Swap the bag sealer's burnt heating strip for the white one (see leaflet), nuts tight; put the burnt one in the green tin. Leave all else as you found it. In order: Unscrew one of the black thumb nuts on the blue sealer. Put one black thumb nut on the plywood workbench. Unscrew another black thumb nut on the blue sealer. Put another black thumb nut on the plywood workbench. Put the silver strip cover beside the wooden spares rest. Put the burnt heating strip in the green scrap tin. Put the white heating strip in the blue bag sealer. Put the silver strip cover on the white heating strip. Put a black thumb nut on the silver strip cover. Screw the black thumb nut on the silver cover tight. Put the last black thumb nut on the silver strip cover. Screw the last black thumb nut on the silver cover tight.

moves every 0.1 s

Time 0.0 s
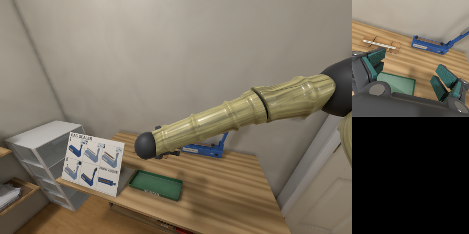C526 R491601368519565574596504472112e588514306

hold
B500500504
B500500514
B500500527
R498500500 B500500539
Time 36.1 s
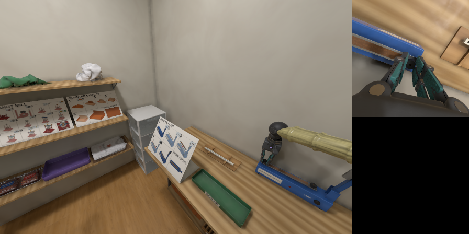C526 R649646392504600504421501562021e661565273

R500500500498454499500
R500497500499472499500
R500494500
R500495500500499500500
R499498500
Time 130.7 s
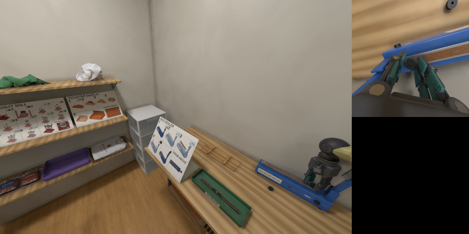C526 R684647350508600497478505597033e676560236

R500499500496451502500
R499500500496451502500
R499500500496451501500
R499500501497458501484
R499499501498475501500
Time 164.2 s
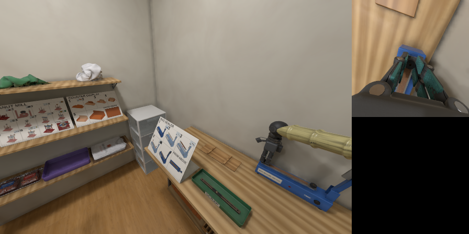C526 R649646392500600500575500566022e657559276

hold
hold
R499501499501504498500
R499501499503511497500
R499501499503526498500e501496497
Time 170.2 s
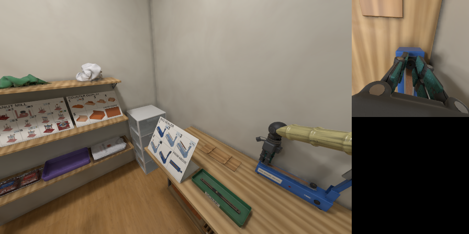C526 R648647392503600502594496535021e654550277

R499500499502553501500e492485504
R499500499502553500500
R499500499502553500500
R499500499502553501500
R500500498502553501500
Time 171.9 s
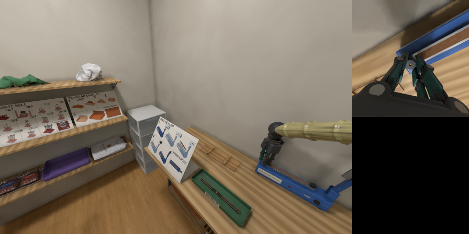C526 R648647392503600502491502400021e642535283

R499499500500497500512
R499499499500478499500
R499500499499458499500
R500501499498448499500
R501500500498447499500
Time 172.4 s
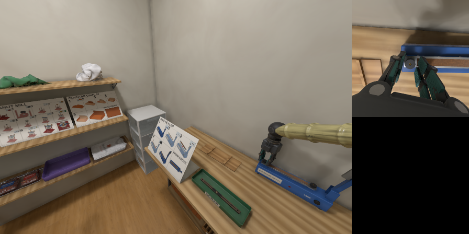C526 R648647392504600502553500415033e646539281

R500500500498447499500
R500499500498448499500
R499500500498449499500
R499500500498449499500e507510496
R500500500498449500500
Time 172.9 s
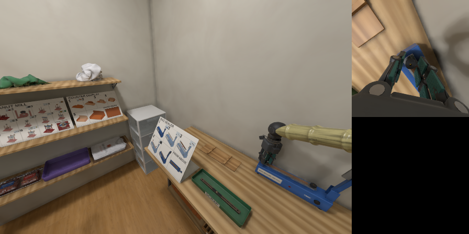C526 R648647392504600502600496498033e651546278

R499500500498450500500
R500500500499449499500
R500499500499449499500
R499500499498449499500
R499500500498449499500
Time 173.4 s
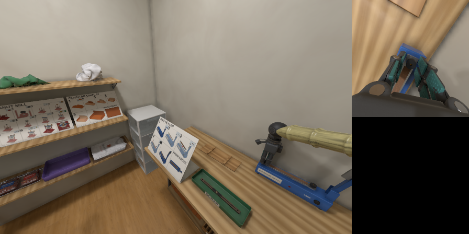C526 R648647392503600503557496582033e655553276

R500500501498449499500
R500500500498449499500
R500500500498449499500
R500499500498449499500
R499500500498449499500
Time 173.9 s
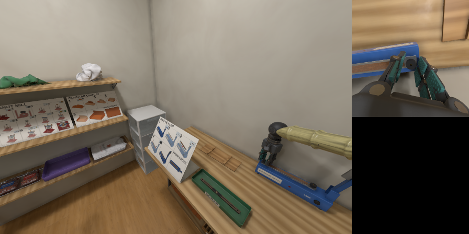C526 R649647391503600502464499593033e658558275

R499500500499449499500
R500500500498449499500
R500500500498449499500e504511497
R499500500498454499484e506518496
R500500500499470499500
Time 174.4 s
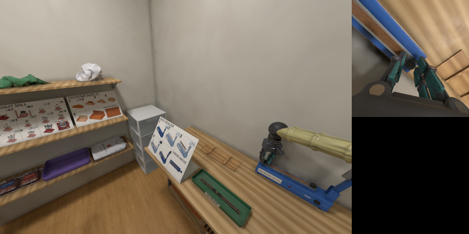C526 R649647391503600502404503529023e660564273

R500500500500491500500e500500500
R500500500501519500500
R500500500501540500500e496489502
R500500500502549501492
R500500500502550501500
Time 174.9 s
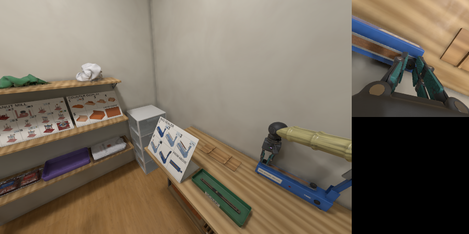C526 R649647392504600503433500574022e659561274

R500500500502550501500
R500500500502550501504
R500500499502550501500
R500500499502551501500
R500499499502551501500
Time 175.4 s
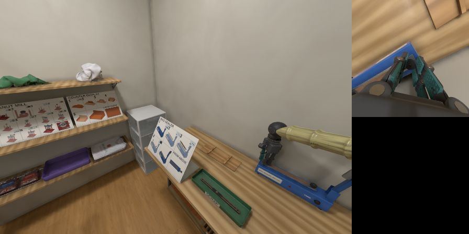C526 R648647392503600502523497597022e657557275

R500499499502552501500
R500499499502552501500
R500499499502552500500
R500499499502552500500
R500500498502552500500
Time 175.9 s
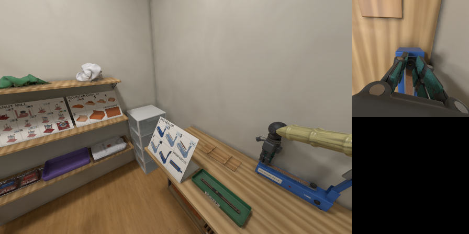C526 R648647392503600502594496534022e655553276

R499500498502551501500
R499500498502551501500
R499500498501552501500
R499500498501552501500
R499500498501552501500
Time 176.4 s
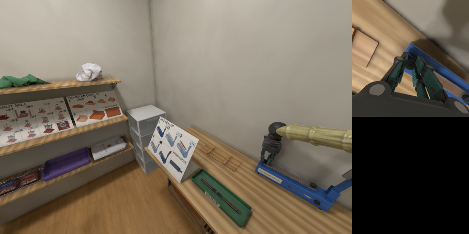C526 R649647392504600503580499440022e652547278

R499500498502552501500
R499500498502552501500e490485506
R499500499501551501500
R499500499501551501500
R499500499501536501500
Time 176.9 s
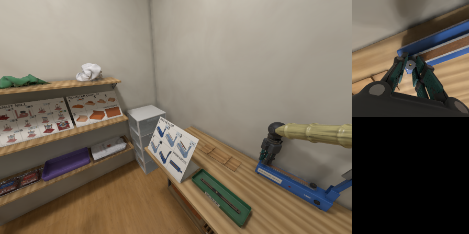C526 R649647392504600502497502400022e647540281

R499499499501515501500
hold
hold
R499499499500476500511
R499499499499454499500
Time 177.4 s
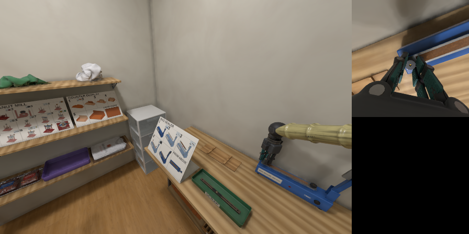C526 R649647392503600503514502401025e647540280

R499499499498447499500
R499500500498447499500
R499501500498448499500
R500500500498449499500
R500500500498449500500
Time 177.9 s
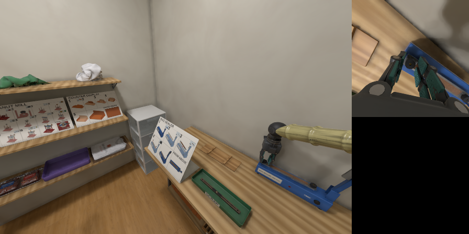C526 R648647392504600502591498458033e652547278

R499500500498449500500
R499499500499449499500
R500500500499449499500
R500500500498449499500
R499500500498450499500
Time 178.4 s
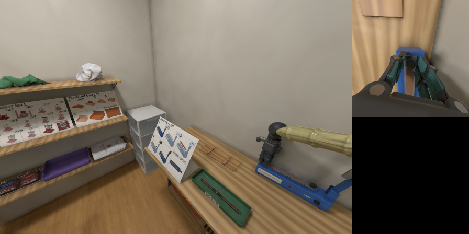C526 R648647392503600502585496552033e656554276

R499500500498449499500
R500499500498449499500
R500499500498449499500
R499501500498449499500
R499500500499449499500
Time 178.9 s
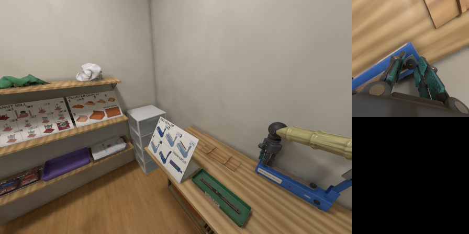C526 R648647392503600502504498600033e658559275

R500499500498449499500
R500499500498449499500
R500501500498449499500
R500500500498449499500
R499499500498449499500
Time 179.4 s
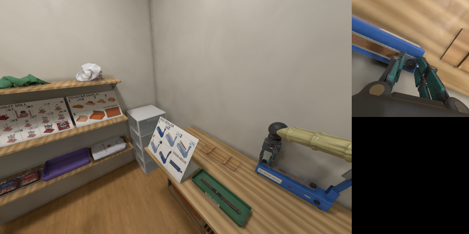C526 R649647391503600502419501559033e659562274

R499499500499452499484e506517496
R500500500499468499500
hold
R499501500500516500500
R499501500501539501500e494481503
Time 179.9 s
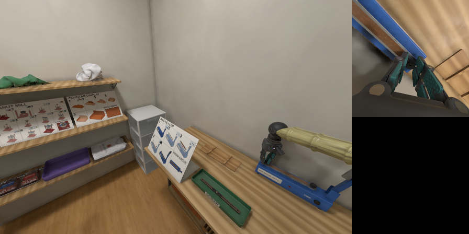C526 R649647392503600502409502542022e661566273

R500501500502548501492e491473505
R500501500502550501500
R500501500502551501500
R500501499502551501500
R500501499502552501500
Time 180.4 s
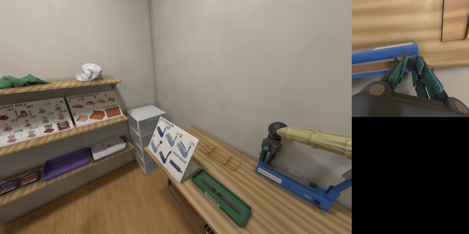C526 R648647392504600503483498598022e657557275

R500501499502552501500
R500501499502552501500
R500501499502552501500
R500501499502552501500
R500501499502552501500
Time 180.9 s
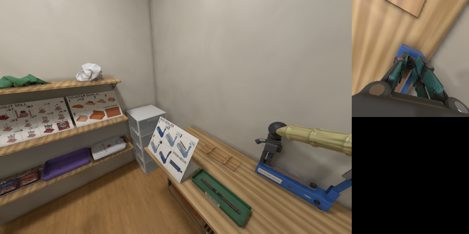C526 R648647392503600502573496568022e655553276

R500501499502552501500
R500501499502552500504
R500501498502552500500e492485504
R500501498502552501500
R499501498501552501500
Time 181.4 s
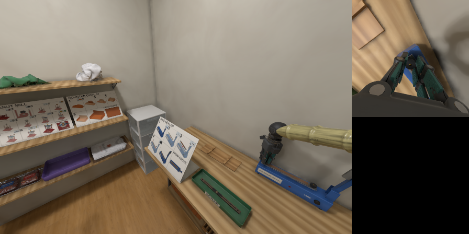C526 R649647392503600503597498476022e652546278

R499501498501552501500
R499501498501552501500
R499501498501552501500
R499501498501553501500
R499501498502553501500
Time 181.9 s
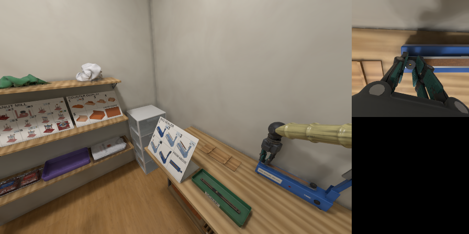C526 R648647392504600503532501405022e647540281

R499501498502552502500e487485507
R499501499501536501500
R499501499500514500500
hold
hold
R500500500
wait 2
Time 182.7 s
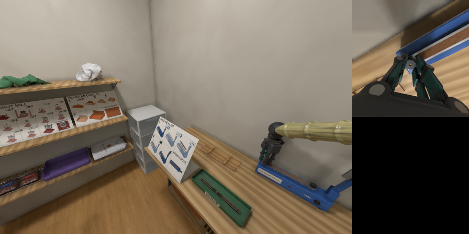C526 R649647392503600503491503400022e642535283

hold
R499500499499477500511
R499501499498454499500
R499501499498447499500
R499500500498447499500
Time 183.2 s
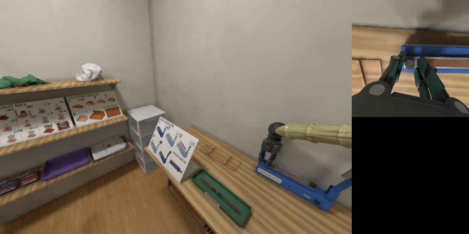C526 R648647392504600502553500415033e646540281

R499500500498448499500
R500499500498448499500
R500500500498448499500
R500500500498449500500
R499500500498449500500e506509496
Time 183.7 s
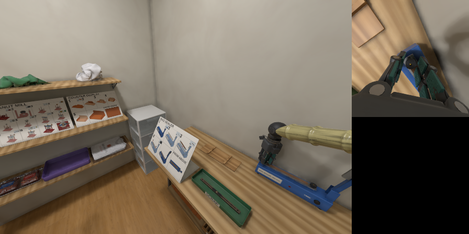C526 R648647392503600502600497498033e652547278

R499500500499449499500
R499499500499449499500
R500499500498449499500
R500500500498449499500
R500500500498449499500
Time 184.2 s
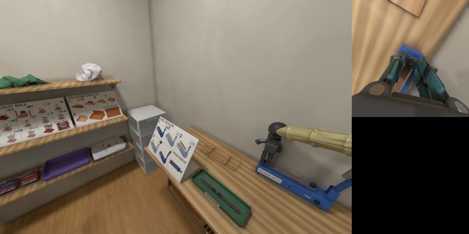C526 R648647392503600503557496582033e655553276

R499500500498449499500
R500500500498449499500
R500500500498449499500
R500500500498449499500
R499500500498449499500
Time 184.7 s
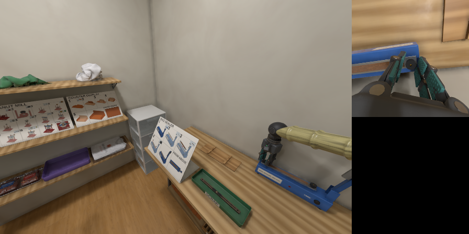C526 R648647392503600502463499593033e658558275

R499499500499449499500
R499500500499450499500
R500500500498449499500e504512498
R500500500498453499484e506519497
R500500500499470499500
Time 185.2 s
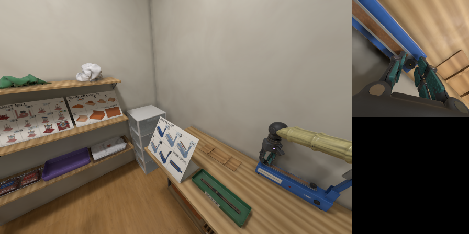C526 R649647391503600502404502528025e660564273

R500501500500491500500e500500500
R499500499500520500500e493479503
R499499499501543501500e491474505
R499499499501551501493
R499499499501553501504
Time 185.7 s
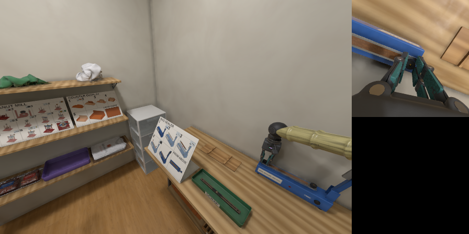C526 R649647392503600502434501576021e658558275

R499499499502553501500
R499499499502553501500
R499499499502553501500
R499499499503553501500
R499499499503553501500
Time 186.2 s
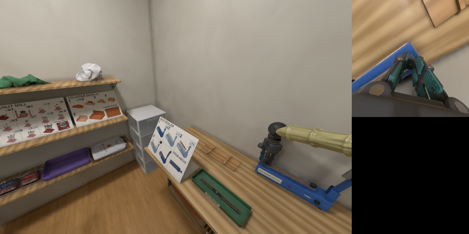C526 R648647392503600502528497596021e655553276

R499499499502552501500
R499499499502553501500
R499499499502553500500e493486502
R499499499502553500500
R499499499502553501500
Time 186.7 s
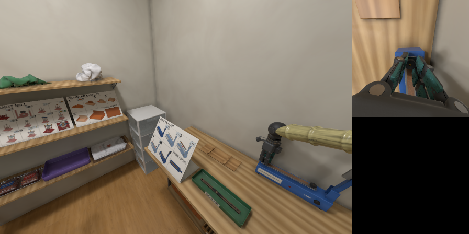C526 R648647392503600502596496529021e652548278

R499499499502553501500e491485504
R499500499502553501500
R499500499502553501500
R499500499502553501500
R499500499502553501500
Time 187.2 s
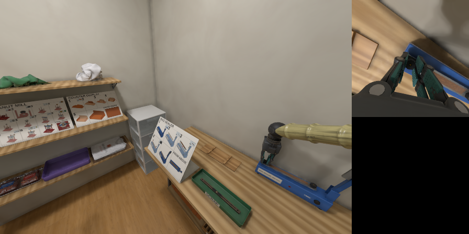C526 R648647392503600503577499436021e647541281

R499500499502554501500
R499500499502555501500e485484508
R499499499502555501500
R499499499502549501500
R499499499501528501500
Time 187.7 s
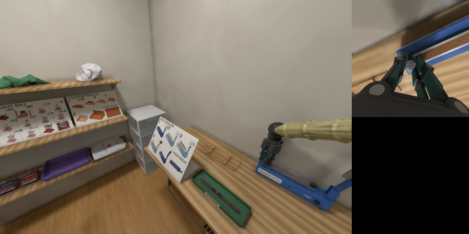C526 R648647392503600502494502400021e640533284

R500499499501509500500
hold
hold
R499499500500500500500
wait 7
R499499499500478500512
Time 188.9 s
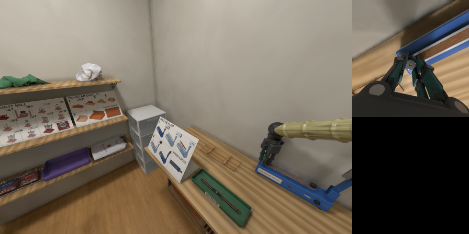C526 R648647392503600502496502400022e639533285

R499499499499455499500
R500500499498447499500
R500501499498447499500
R500501500498447499500
R500499500498446499500e510512495
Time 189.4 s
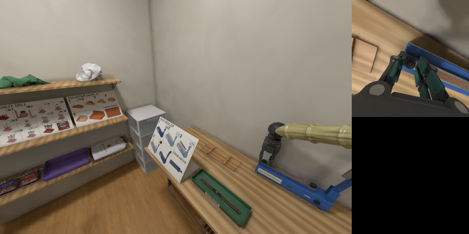C526 R648647392503600502582498443033e647540281

R500500500498447499500
R500500500498449499500
R499501500498449499500
R500499500499449499500
R500499500498449499500
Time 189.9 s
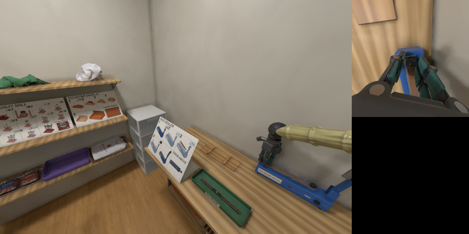C526 R649647392504600503592495538033e652547278

R499500500498449499500
R499500500498449500500
R500500499498449499500
R500500500498449499500
R499500501498450499500
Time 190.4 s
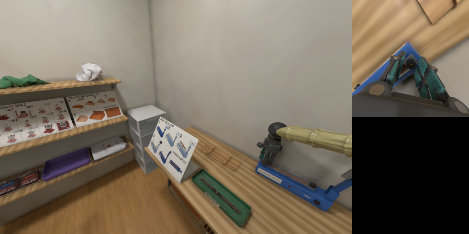C526 R648647392503600502520497598033e656554276

R499500500498449499500e503507498
R500499500498449499500
R500499500498449499500
R500500500498449499500
R499501500498449499500
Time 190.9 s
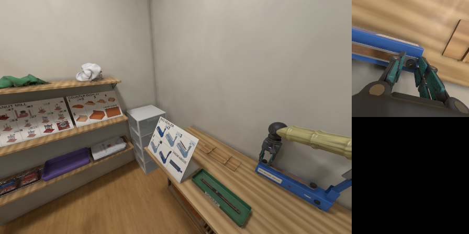C526 R649647391504600502429501571033e658558275

R499500500499449499500e506513497
R499499500499455500484e509525496
R500500500499472500500
R501501500500494500500
R499501500500521500500e494484504
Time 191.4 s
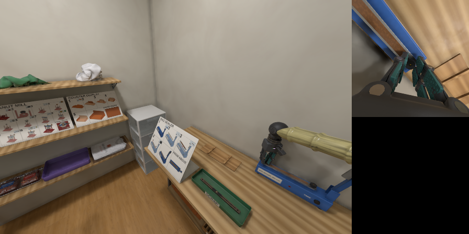C526 R648647392503600503405502530022e660565273

R500501500501542500500e491475506
R500501500501550500492
R500501500502552501500
R500501500502553501500
R500501499502553501504
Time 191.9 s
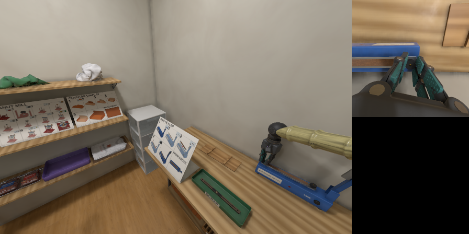C526 R648647392503600502470499595022e657557275

R500501499502552501500
R500501499502552501500
R500501499502552501500
R500501499502552501500e494488503
R500501499502552501500
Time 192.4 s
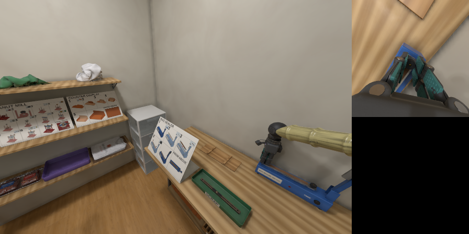C526 R648647392503600503563496578022e655552277

R500501499502552501500
R500501498501552501500
R500501498501552501500
R499501498501552501500
R499501498501552501500
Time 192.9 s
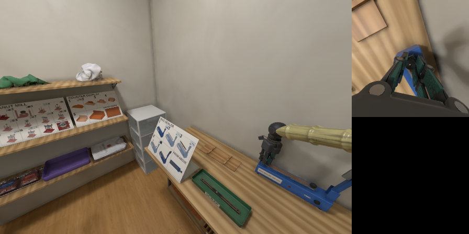C526 R648647392503600503599497490022e651546278

R499501498501552501500e489484505
R499501498502553501500
R499501498501553501500
R499501498501553501500
R499501498501554501500
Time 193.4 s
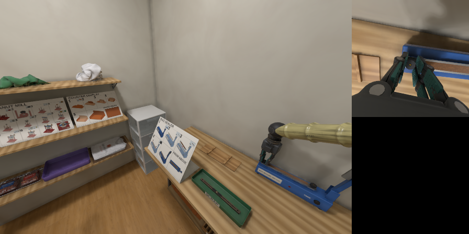C526 R648647392504600503545501411022e645538282

R499501498501555501500
R499501499501548501500
R499500499501527501500
R499500499501509500500
hold
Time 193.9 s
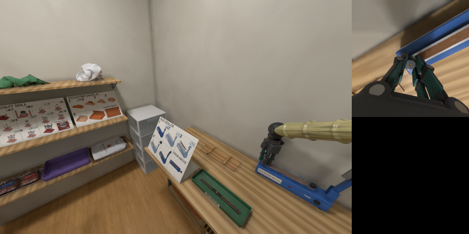C526 R648647392504600502490503401021e640534284

R499500499500500500500
R499499500
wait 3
R499500499499480500511
R499500499499459500500
R499500499498452499500
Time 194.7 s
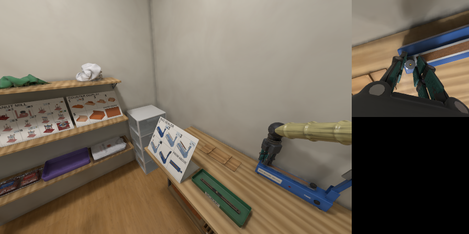C526 R648647392503600503520502402033e643536283

R500500499498453499500
R499500500498453499500
R499500500498453499500
R500500500499453499500
R500500500499453500500e508510495
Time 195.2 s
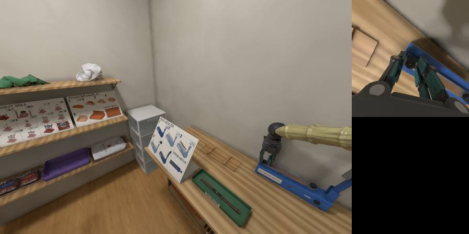C526 R648647392504600503590498456033e649543279

R500500500498453500500
R500499500498453499500
R500500500499452499500
R499501500499455499467
R499500500499470499500
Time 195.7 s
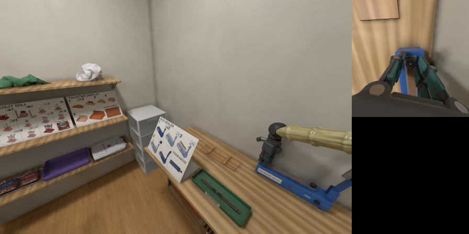C526 R648647392503600503590496543032e653549277

R499499500499486500500
hold
R499500500500499500500
hold
hold
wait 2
